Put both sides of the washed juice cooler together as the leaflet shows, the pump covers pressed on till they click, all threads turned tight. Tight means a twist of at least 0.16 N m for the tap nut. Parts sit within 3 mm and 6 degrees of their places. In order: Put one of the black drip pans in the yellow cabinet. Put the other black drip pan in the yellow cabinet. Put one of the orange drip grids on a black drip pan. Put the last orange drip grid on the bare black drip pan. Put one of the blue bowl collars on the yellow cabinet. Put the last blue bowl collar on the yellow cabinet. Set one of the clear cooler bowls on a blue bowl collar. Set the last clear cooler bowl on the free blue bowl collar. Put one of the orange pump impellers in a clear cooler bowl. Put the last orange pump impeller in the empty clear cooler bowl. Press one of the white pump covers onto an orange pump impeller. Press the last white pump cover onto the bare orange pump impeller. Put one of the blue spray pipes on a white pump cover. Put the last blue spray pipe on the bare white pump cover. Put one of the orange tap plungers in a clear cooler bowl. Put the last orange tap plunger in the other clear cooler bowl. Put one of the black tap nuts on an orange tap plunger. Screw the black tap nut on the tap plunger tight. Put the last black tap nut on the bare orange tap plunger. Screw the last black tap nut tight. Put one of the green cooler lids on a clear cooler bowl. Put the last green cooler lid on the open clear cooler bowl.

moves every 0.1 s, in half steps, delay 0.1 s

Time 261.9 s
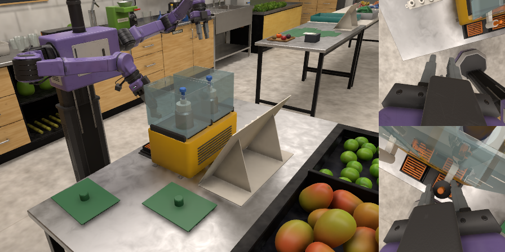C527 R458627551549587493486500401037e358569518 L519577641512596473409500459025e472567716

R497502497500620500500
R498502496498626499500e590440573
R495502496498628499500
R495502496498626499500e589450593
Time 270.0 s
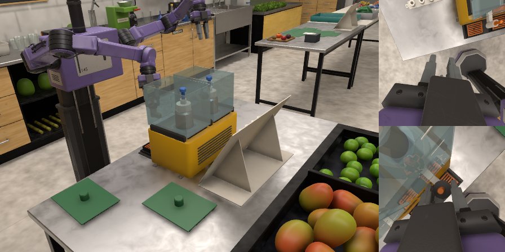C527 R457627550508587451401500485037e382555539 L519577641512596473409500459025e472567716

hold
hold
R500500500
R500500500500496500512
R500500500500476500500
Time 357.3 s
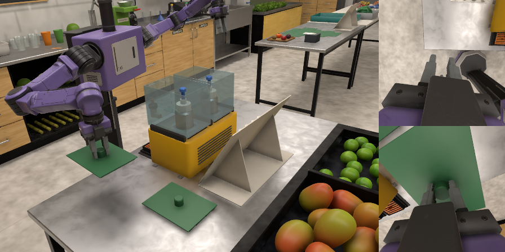C527 R419637481500600500416500446031e343598513 L548577679519596478424500435025e482567738

R577374551500498500500
R577372551
R577372551501498498500
R579374550501498498500
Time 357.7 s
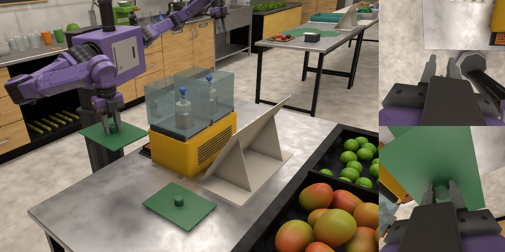C527 R431618488500600500416500446031e352584506 L548577679519596478424500435025e482567738

R579374550
R580376551500498500500
R584380556
R587388562500498500500
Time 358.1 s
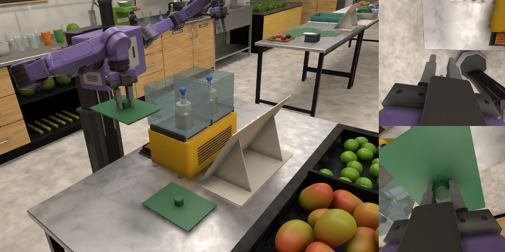C527 R444599496500600500417500445031e364569502 L548577679519596478424500435025e482567738

R595404571
R601420579
R607440587500498497500
R612458594
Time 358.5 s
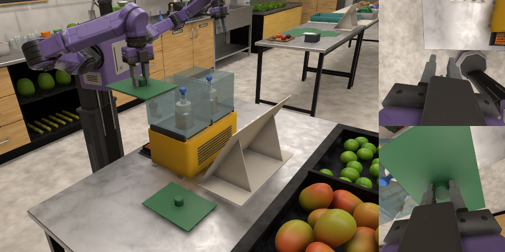C527 R459585507499600500417500444031e379553504 L548577679519596478424500435025e482567738

R615478596e607442535
R612492597501498498500e609456536
R600512586e599474532
R582530573e581490525
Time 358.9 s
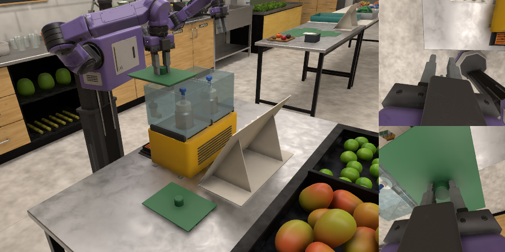C527 R477582521499600500418500443031e396544510 L548577679519596478424500435025e482567738

R556542551
R533544529
R515532513
hold
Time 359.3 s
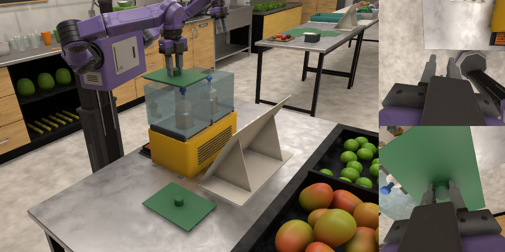C527 R485589528500600500418500443031e403545511 L548578679519596478424500435025e482567738

hold
R500502500
hold
hold
hold
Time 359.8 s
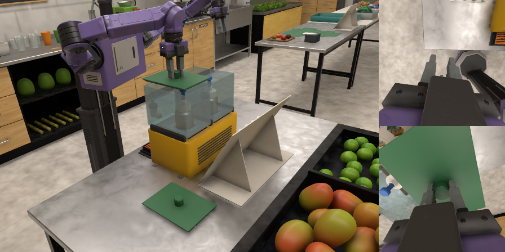C527 R485590528500600501418501443031e403545511 L548577679519596478424500435025e482567738

R500500500499498502500
R500500500
R500504500
R500508500
R500510500
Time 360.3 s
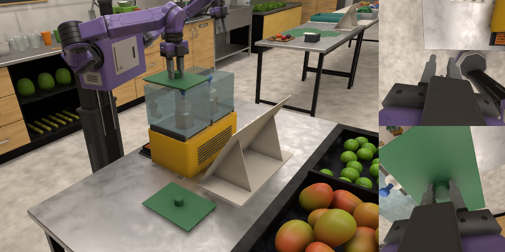C527 R485590528500600500418500442031e403545511 L548577679519596478424500435025e482567738

R498512499
R498512499
R500512500
R500512500
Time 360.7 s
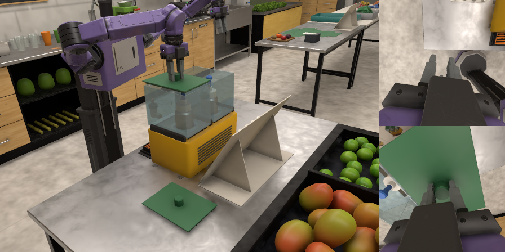C527 R485592528500600500418500442031e403546511 L548577679519596478424500435025e482567738

R500512500
R500512500
R499512502
R499512502
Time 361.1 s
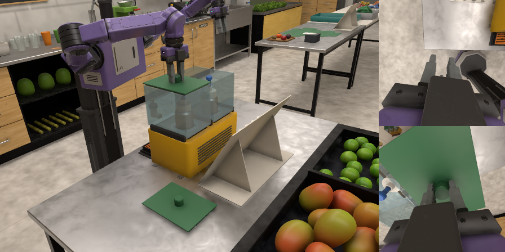C527 R485594528500600500418500442031e403547510 L548577679519596478424500435025e482567738

R499512502
R500508500
hold
hold
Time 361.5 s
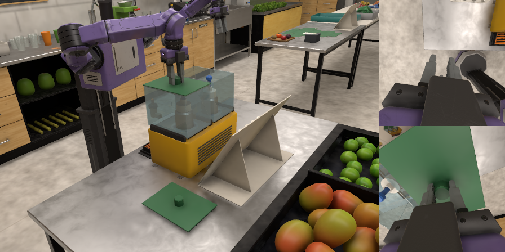C527 R485595528500600500418500443031e403547510 L548577679519596478424500435025e482567738

hold
R500500500
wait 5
R500500500500500500517
hold
hold
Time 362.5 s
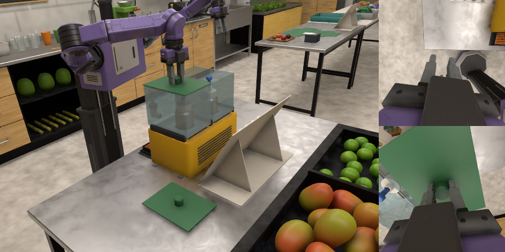C527 R485595528500600500418500443048e403547510 L548577679519596478424500435025e482567738

hold
R498498499
R498482499
R498464499
R500444497
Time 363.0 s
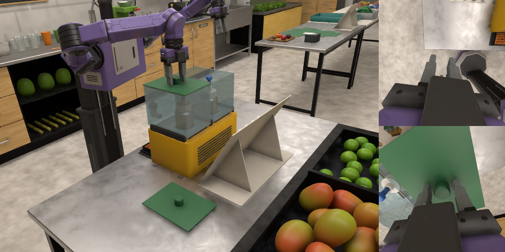C527 R485593528500600500418500442048e403546511 L548577679519596478424500435025e482567738

R498432493
R492436472
R486448449498498499500e484492500
R478468415497498497500e473510485
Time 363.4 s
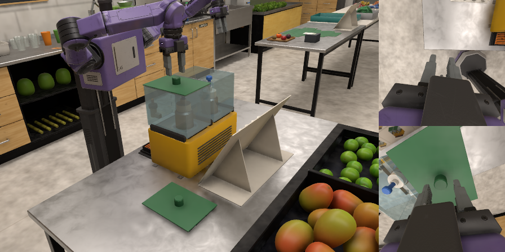C527 R484584525500600500418500442048e402543512 L548578679519596478424500435025e482567738

R472488389493496496500e464524474
R469512370490496494500e457538468
R470534366487496491500e452548464
R475558370485496490500e452558464
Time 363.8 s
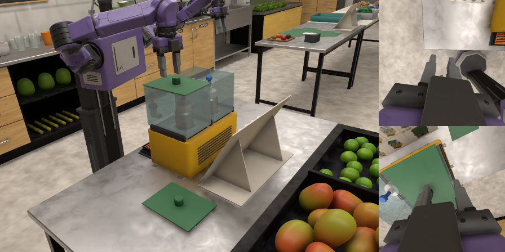C527 R479584507503600496420500441048e396547508 L548577679519596478424500435025e482567738

R480576377484494488500e453562465
R486592385484494488500e458566469
R494604394484494488500
R501614403485494487500
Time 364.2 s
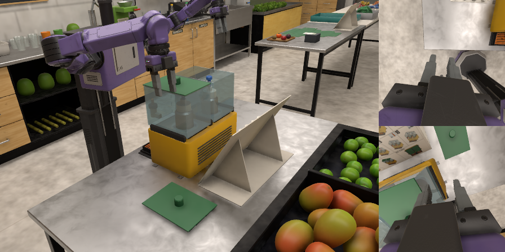C527 R477597488509599488421500438048e389557503 L548577679519596478424500435025e482567738

R506622413485492487500
R511626420483492486500
R514628425483492486500
R517630428483494486500e492548491
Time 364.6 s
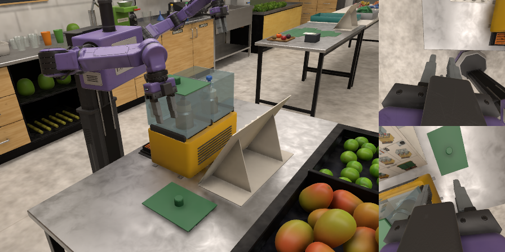C527 R478616475516597481424500435048e386565501 L548577679519596478424500435025e482567738

R519632429483494486500e499552492
R519632432483494486500
R521632433486492485500
R521632436486492485500
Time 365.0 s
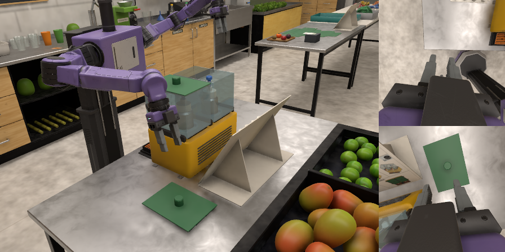C527 R480636464523594474426500433048e387573500 L548577679519596478424500435025e482567738

R520630440488494487500
R518622449489496491500
R513610461492498493500
R509588474
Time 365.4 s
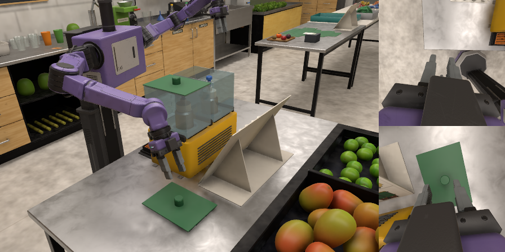C527 R483655455528591469427499431048e393578500 L548577679519596478424500435025e482567738

R505568485
R504540493
R504520498500498497500
hold
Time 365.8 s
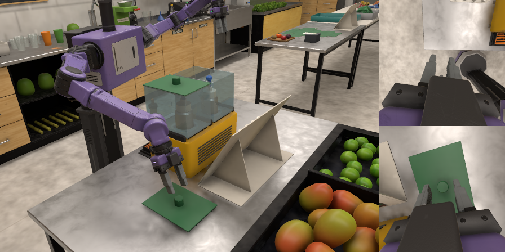C527 R483664453529590468427499431048e396581501 L548577679519596478424500435025e482567738

hold
hold
hold
R499512502e500512500
R497526503
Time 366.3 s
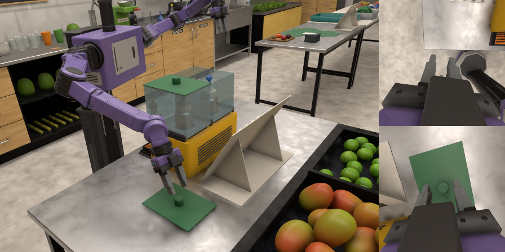C527 R484664453530590469428500431048e396581501 L548577679519596478424500435025e482567738

R497544503
R499556502
R500558500
R502552501
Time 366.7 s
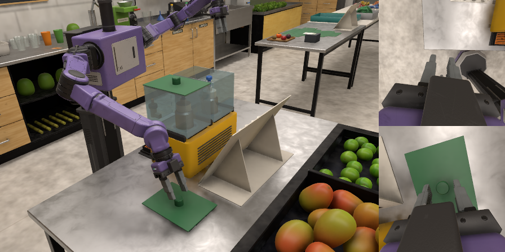C527 R483672453530590469428500431048e398585501 L548577679519596478424500435025e482567738

R500542500
R500530500
R499520502
hold
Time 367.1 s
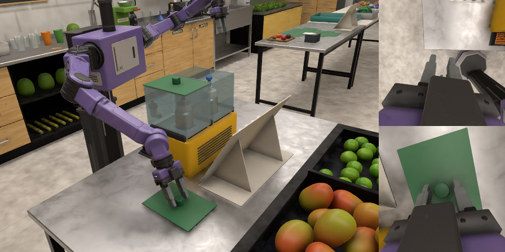C527 R483677453530590469428500431048e400587502 L548577679519596478424500435025e482567738

hold
R500500500
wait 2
R500500500500502500460
R500500500500502500460
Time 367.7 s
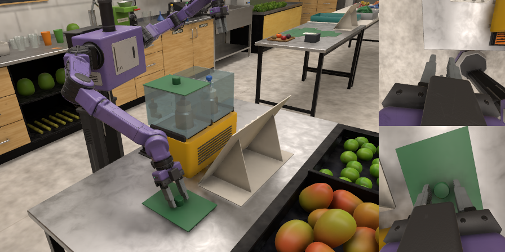C527 R483678453530590469428500431047e401587502 L548577679519596478424500435025e482567738

R500500500500500500467
hold
R500490500
R500472500
R500442500
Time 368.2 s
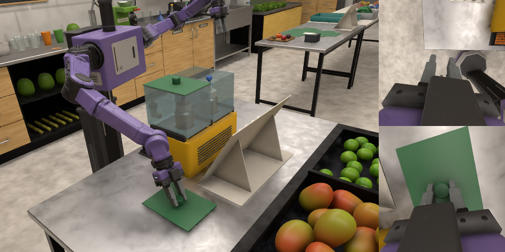C527 R483678453530590469428500431031e400587502 L548577679519596478424500435025e482567738

R499410502e464464490
R498384506e458460487
R496364507e450456491
R496352510e454454492
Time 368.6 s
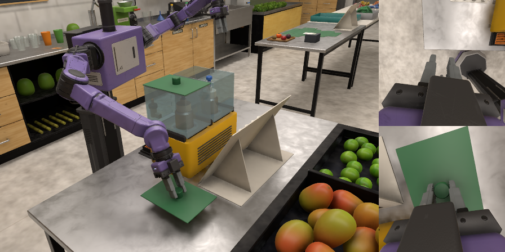C527 R483664454530590469428500431031e394581500 L548577679519596478424500435025e482567738

R495348512e454458495
R494346519
R492348522
R489348528
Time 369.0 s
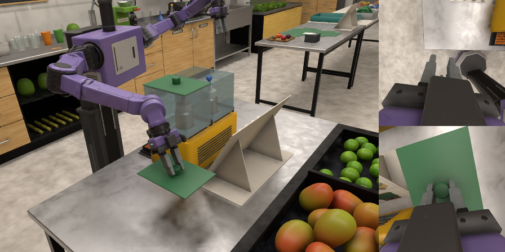C527 R482641456530590469428500431031e387574500 L548577679519596478424500435025e482567738

R487348534
R484350539
R482354545
R480358554
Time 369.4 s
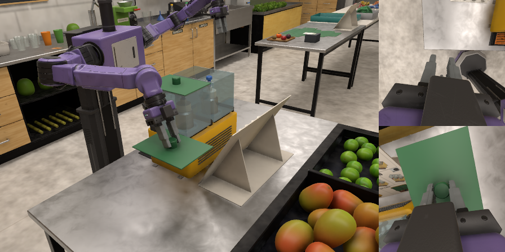C527 R481618461530590469428500431031e382568500 L548577679519596478424500435025e482567738

R483360562e485470505
R488366575
R496372584500498500500
R509384597
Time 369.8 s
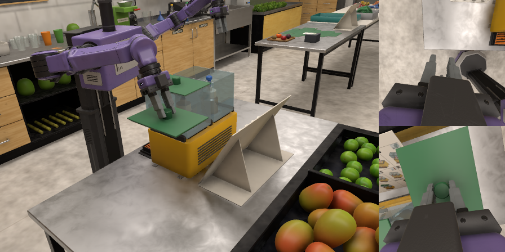C527 R478597470530590469428500431031e380563501 L548577679519596478424500435025e482567738

R524400607
R537420619
R550440625e558448521
R559456630e567450526
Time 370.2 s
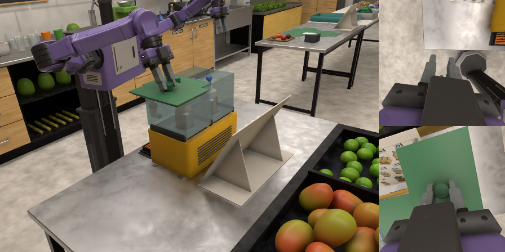C527 R482582487531590469428500430031e386555504 L548577679519596478424500435025e482567738

R564468634e573450531
R564478637e574450537
R560484639500498500500e574450543
R557492642e574454546
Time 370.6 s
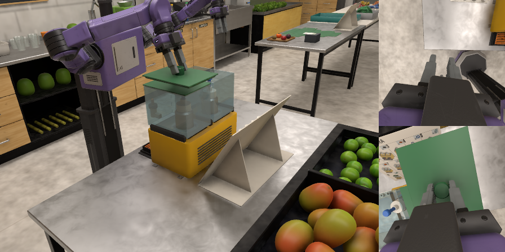C527 R492577507530590469428500430031e397547509 L548577679519596478424500435025e482567738

R554498642e575456551
R553504644e576460555
R552510642e577464561
R552514642e577470567
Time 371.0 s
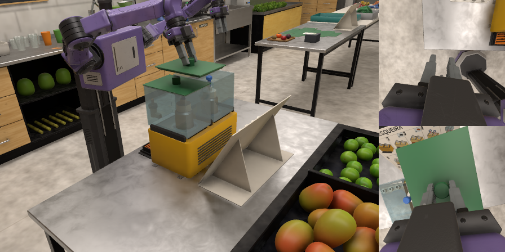C527 R501577529530590469428500430031e410541517 L548577679519596478424500435025e482567738

R551520639e578474572
R546528630e575484570
R540542613e565494559
R530550584e551504542
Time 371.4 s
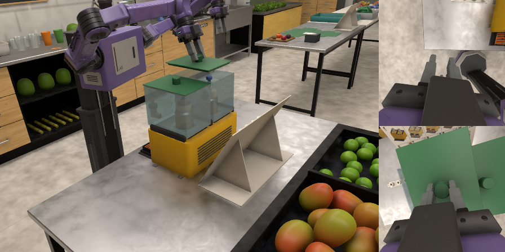C527 R510580550530590469428500430031e422537528 L548577679519596478424500435025e482567738

R520552554e534510524
R509542526e521512510
hold
R500512503
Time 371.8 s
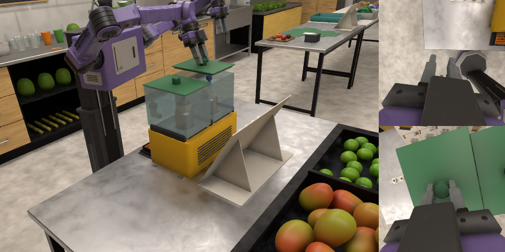C527 R513588559530590469429500430031e426539530 L548578679519596478424500435025e482567738

hold
hold
hold
hold
hold
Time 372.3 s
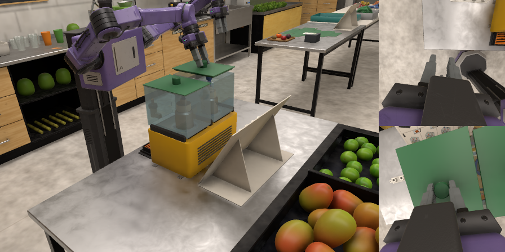C527 R513589559531590469429500430031e426539530 L548577679519596478424500435025e482567738

hold
R498502499
R498506499
R498512499
R500514500
R499514502
R499514502
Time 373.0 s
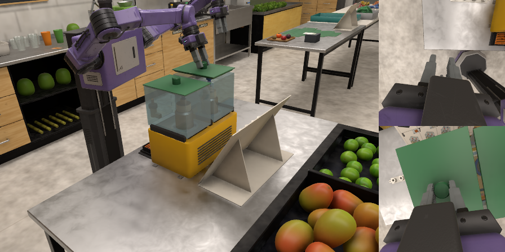C527 R513591559531590469429500430031e426540530 L548577679519596478424500435025e482567738

R499514502
R500514500
R500514500
R498514499
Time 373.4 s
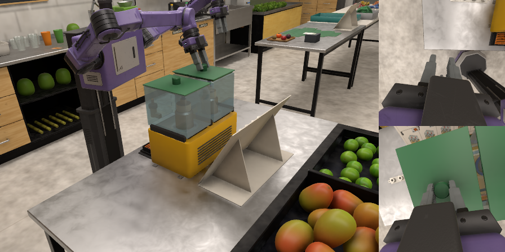C527 R513593559531590469429500430031e427540530 L548577679519596478424500435025e482567738

R498512499
hold
hold
R500498500
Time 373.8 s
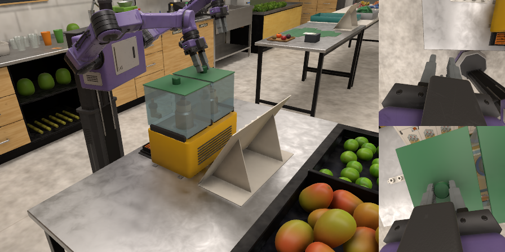C527 R513594559531590469429500430031e427540530 L548577679519596478424500435025e482567738

hold
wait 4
R499500502500498500540
R499500502500498500540
R499500502500500500540
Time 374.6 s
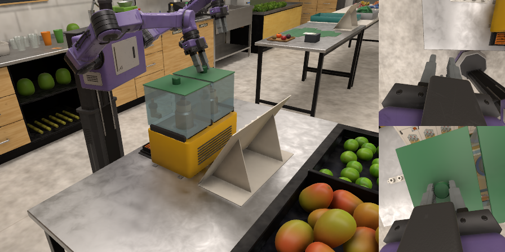C527 R513594559531590469429500430045e427540530 L548577679519596478424500435025e482567738

R500500500500500500534
hold
hold
hold
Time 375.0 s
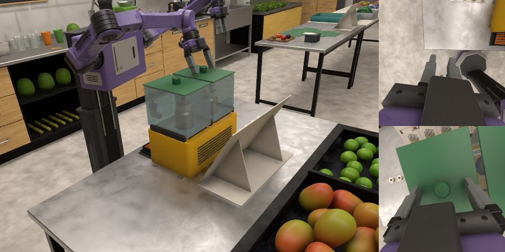C527 R513594559531590469429500429094e427540530 L548577679519596478424500435025e482567738

hold
R498492499
R498476499
R498454499
R498434496
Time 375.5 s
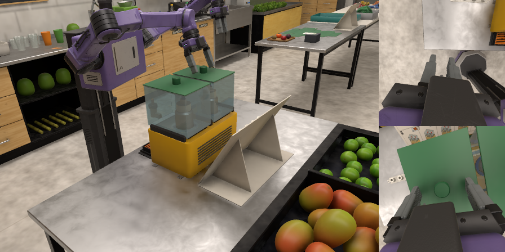C527 R513592559531590469429500429094e426539530 L548577679519596478424500435025e482567738

R492424485e483478504
R482424466e472482489
R470430440e460490470
R460438412e443494456
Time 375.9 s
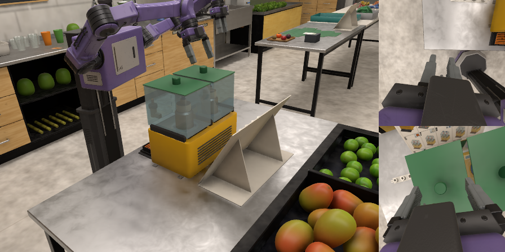C527 R511580555531590469429500429094e422536529 L548578679519596477424500435025e482567738

R450448393e432502444
R443456382e426510439
R440466377e423518439
R438472373e422524441
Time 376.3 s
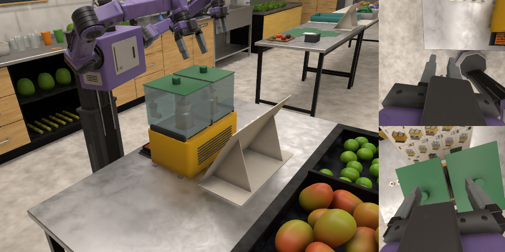C527 R503572538531590470429500429094e411537520 L548577679519596478424500435025e482567738

R438480373e424530445
R438482370e425532449
R437484371e429536454
R437484371e432536460
